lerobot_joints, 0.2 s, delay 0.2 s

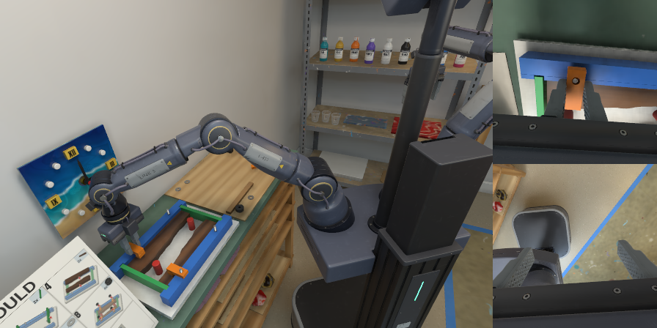R joints -19 -11 -16 100 -23 91 3, 312 -316 1136, 0 0 -100, 0 -100 0, 110. L joints 84 34 -17 52 11 76 -46, 35 771 943, -2 -2 -100, 78 -63 0, 21. Torso joints 496. Base. Camera -591 507 1591, 82 -12 -56, -20 -98 -7
{"right_j1.pos": -19.0, "right_j2.pos": -10.8, "right_j3.pos": -15.9, "right_j4.pos": 100.3, "right_j5.pos": -22.9, "right_j6.pos": 91.3, "right_j7.pos": 3.2, "right_grip.pos": 100, "left_j1.pos": 84.1, "left_j2.pos": 34.2, "left_j3.pos": -17.3, "left_j4.pos": 51.7, "left_j5.pos": 11.4, "left_j6.pos": 76.4, "left_j7.pos": -46.3, "left_grip.pos": 19, "t1.pos": 496.1, "forward.pos": 0.0, "left.pos": 0.0, "turn_left.pos": 0.0}

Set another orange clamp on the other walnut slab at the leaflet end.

{"right_j1.pos": -19.0, "right_j2.pos": -10.8, "right_j3.pos": -15.9, "right_j4.pos": 100.3, "right_j5.pos": -22.9, "right_j6.pos": 91.3, "right_j7.pos": 3.2, "right_grip.pos": 100, "left_j1.pos": 84.1, "left_j2.pos": 34.9, "left_j3.pos": -17.2, "left_j4.pos": 52.4, "left_j5.pos": 11.5, "left_j6.pos": 74.8, "left_j7.pos": -46.5, "left_grip.pos": 0, "t1.pos": 496.1, "forward.pos": 0.0, "left.pos": 0.0, "turn_left.pos": 0.0}
